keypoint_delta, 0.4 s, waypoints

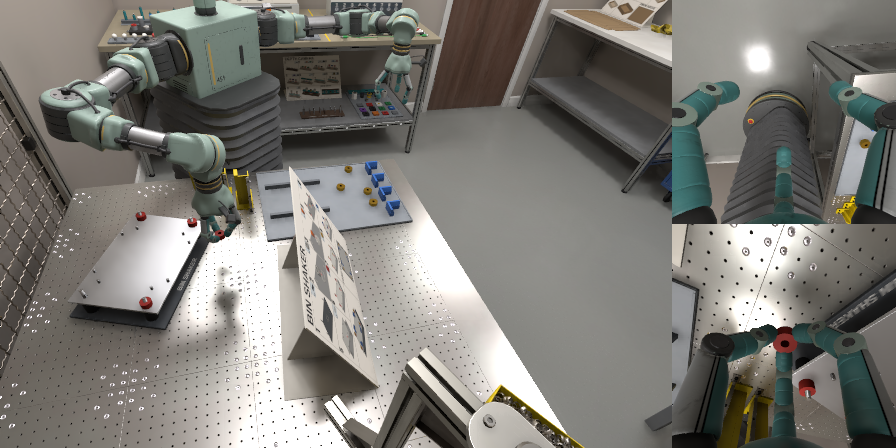R -254 684 669, 0 100 0, -99 0 -17, 18, tips 0 -16 146, 15 9 146, -15 9 146. L 248 589 1326, 1 100 0, 64 0 -77, 94, tips 0 55 146, 47 -27 147, -47 -27 147. Base. Camera 767, 4 69 72, 100 -6 0

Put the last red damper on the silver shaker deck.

R408482432486501493514500504t500512494i485492492m515491491 L501500500496500502502501496i500500500m500500499 B500500500
